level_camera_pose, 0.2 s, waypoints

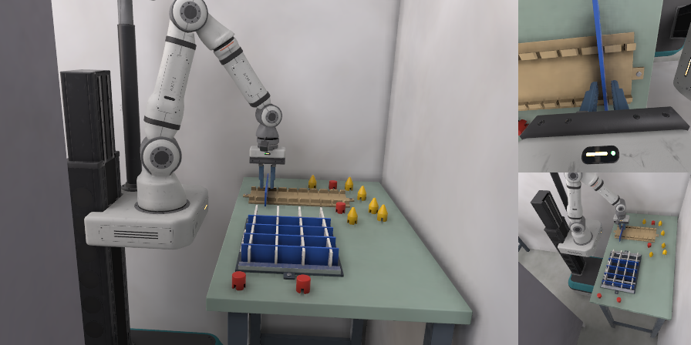R 35 417 1345, 0 100 0, -100 0 5, 22. Camera 458, 1 27 96, 100 -2 0
R509604586500600500400500505022

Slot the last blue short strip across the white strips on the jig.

R509604586501600500400501505000
